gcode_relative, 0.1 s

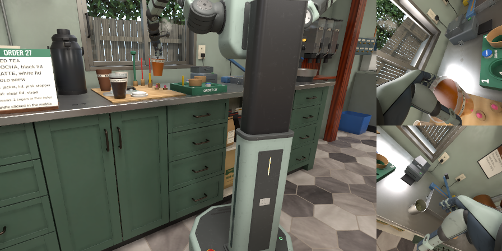R 470 -320 1234, 0 0 -100, 100 0 0, 81, tips 13 -10 103, 18 89 104, 3 90 105, -11 90 102. L 621 320 1118, 1 0 -100, -97 26 -1, 81, tips 13 10 103, 18 -89 104, 3 -86 105, -11 -83 102. Base. Camera -830 489 1131, 92 -23 -30, -24 -97 1

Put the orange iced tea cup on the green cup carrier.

T2 G91 G1 X-4.1 Y-18.3 Z-0.3 A0.0 B0.0 C0.0 S69.6
